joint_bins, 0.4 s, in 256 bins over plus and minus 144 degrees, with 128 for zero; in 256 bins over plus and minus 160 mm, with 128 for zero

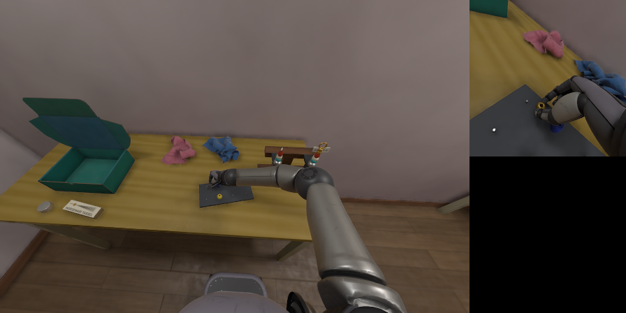R joints 82 11 58 77 -129 -18 85, 519 138 25, -16 37 -91, 92 40 0, 5, tips 13 25 105, 13 50 106, 6 37 62, -8 34 55. Torso joints 846. Base. Camera 129 3 695, 65 3 -76, 5 -100 0

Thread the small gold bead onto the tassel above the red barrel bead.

129 128 128 129 128 128 128 0 129 133 126 129 124 126 128 128 124 128 128 125 128 128 128 128
